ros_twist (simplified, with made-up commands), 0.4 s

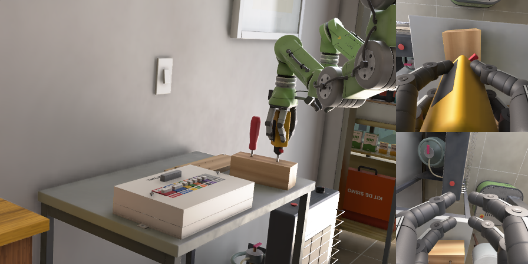R 439 -373 1050, 0 0 -100, -98 -18 0, 14, tips 19 -15 146, 18 15 147, -18 15 147, -18 -16 147. L 439 -73 988, 0 0 -100, -5 100 0, 19, tips 20 17 145, 18 -18 145, -18 -18 145, -18 18 145. Base. Camera -272 1338 1313, 57 -79 -21, -80 -59 8

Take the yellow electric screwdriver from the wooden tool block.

right_twist: {linear: {x: 0.000, y: 0.000, z: 0.000}, angular: {x: 0.00, y: 0.00, z: 0.00}}
right_gripper: {position: 0.014}
right_thumb: {thumb_x: 0.000, thumb_y: 0.000, thumb_z: 0.000}
right_index: {index_x: 0.000, index_y: 0.000, index_z: 0.000}
right_middle: {middle_x: 0.000, middle_y: 0.000, middle_z: 0.000}
right_ring: {ring_x: 0.000, ring_y: 0.000, ring_z: 0.000}
left_twist: {linear: {x: 0.000, y: 0.000, z: 0.055}, angular: {x: 0.00, y: 0.00, z: 0.00}}
left_gripper: {position: 0.004}
left_thumb: {thumb_x: 0.000, thumb_y: 0.000, thumb_z: 0.000}
left_index: {index_x: 0.000, index_y: 0.000, index_z: 0.000}
left_middle: {middle_x: 0.000, middle_y: 0.000, middle_z: 0.000}
left_ring: {ring_x: 0.000, ring_y: 0.000, ring_z: 0.000}
cmd_vel: {linear: {x: 0.000, y: 0.000}, angular: {z: 0.000}}
